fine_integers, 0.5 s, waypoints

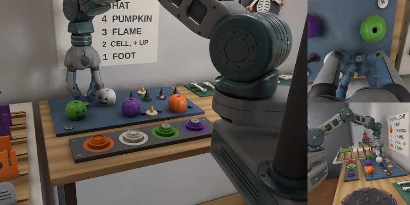R 511 460 45, 0 0 -100, 64 77 0, 26, tips 0 -23 157, 23 0 158, 0 22 158, -22 0 157. Camera -353 440 377, 90 -21 -38, -21 -98 4
51141,46025,4455,10740,29513,-54,2582,0,-2267,15727,2271,0,15756,0,2215,15765,-2228,0,15716

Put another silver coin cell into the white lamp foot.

51162,46002,2855,10748,29516,-60,2702,0,-2316,15791,2364,0,15796,0,2303,15758,-2240,0,15713
